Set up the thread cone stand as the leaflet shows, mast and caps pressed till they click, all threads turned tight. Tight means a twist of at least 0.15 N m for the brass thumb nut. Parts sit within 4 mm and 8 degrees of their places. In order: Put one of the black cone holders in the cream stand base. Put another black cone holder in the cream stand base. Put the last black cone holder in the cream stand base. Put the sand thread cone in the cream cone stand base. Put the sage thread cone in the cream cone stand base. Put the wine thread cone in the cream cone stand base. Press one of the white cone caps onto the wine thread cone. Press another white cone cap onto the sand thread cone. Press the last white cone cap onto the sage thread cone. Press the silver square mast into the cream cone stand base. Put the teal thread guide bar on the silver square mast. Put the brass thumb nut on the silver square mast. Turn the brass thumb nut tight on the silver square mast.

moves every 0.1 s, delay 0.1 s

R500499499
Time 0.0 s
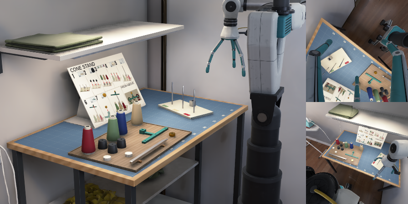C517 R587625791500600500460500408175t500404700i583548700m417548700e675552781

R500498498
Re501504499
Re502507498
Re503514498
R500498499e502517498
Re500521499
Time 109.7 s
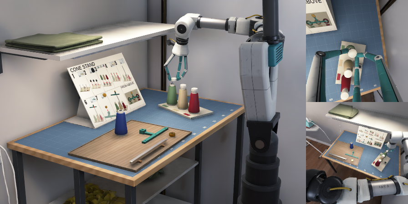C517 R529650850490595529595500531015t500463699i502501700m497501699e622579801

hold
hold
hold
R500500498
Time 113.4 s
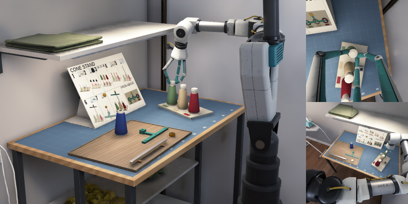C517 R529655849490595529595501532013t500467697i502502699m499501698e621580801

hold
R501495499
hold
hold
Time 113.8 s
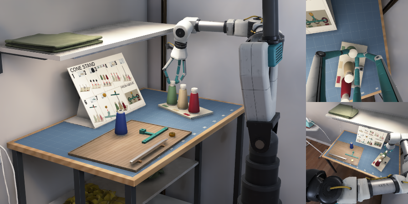C517 R529655849490595529595500532013t500466698i502502699m499501698e621580802

Rt500519496i476486487m523486488
Rt500501500i500500501m500500501
Rt500499500i501500500m499500500
R500496499t500499499i501500499m499501499
R500496499t500499500i501500499m500500499
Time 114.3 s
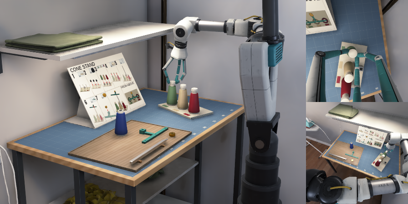C517 R529654850490595529595500531018t500464698i504503701m496502700e621580801

R501494498t500499500i501501499m499501499
R507488494t500495501i506503499m493504500
R515482489i510506499m488507500
R532483479t500498501i514508500m484509501
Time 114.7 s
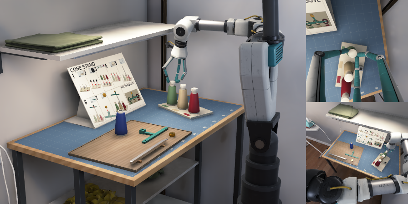C517 R529652849490595529595500531028t500460698i508505699m491505699e623579801

R546488468t500501501i512507501
R557494459t500503500i508504500
R558496451499501500500t500504500
R549497442496503500500t500504500
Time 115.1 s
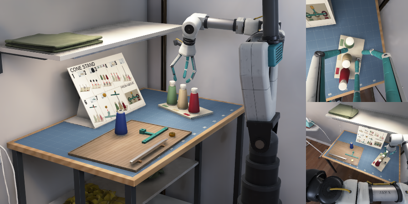C517 R543649841490595530595501531048t500460699i522513700m478513700e640580798

R536496434493506499500t500504501
R516494428490509499500t500504500
R499493425488511498500t500504500
R485493425487512498500t500504500
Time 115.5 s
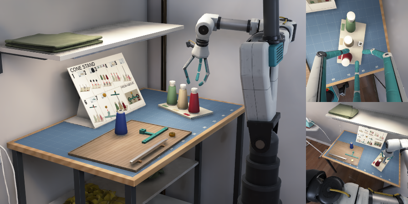C517 R554648821491597524597502525045t500466699i523513699m478513700e648580795

R475493427487512498500t500504500
R471493428486512498500t500504500
R469494428486513498500t500504500e458496513
R468497428486513499500e458496511
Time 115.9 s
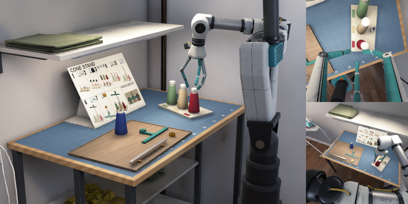C517 R547646798495599512599503512042t500471699i523513699m478513700e637580799

R469500428486513499500e459495509
R469504428486512500500e460497507
R469507429486512501500
R470510429486513502500
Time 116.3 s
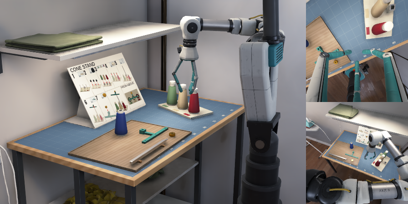C517 R539647778497600500600503500040t500473699i523513699m478513700e627579801

R470513429487513502500
R470516429487513502500
R470518430487512502500e463507501
R471520430487512503500
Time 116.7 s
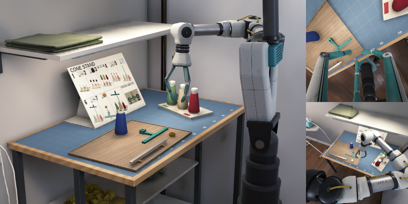C517 R530650756495599487599503486040t500473699i523513699m478513700e614579802

R472521430487512504500
R472523431487512504500
R472525431487512504500
R472526432487512504500e464518494
